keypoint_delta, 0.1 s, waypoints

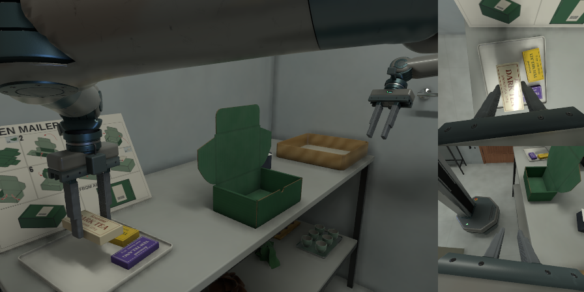R 535 200 993, -43 82 -39, -60 6 80, 36. L -266 314 576, 0 100 1, 54 0 84, 56. Base. Camera 1161, 0 24 97, 100 -1 0

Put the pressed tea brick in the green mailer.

R501501500499499500499499500 L601471545498501497503501504 B500500500
